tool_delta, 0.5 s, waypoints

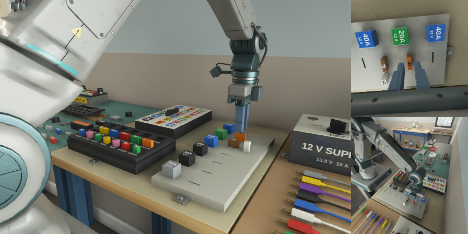R 182 215 628, 1 100 0, 56 0 83, 18. Base. Camera 275, 0 29 96, 100 0 0

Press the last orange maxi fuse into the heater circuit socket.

R500500522500501500500 B500500500
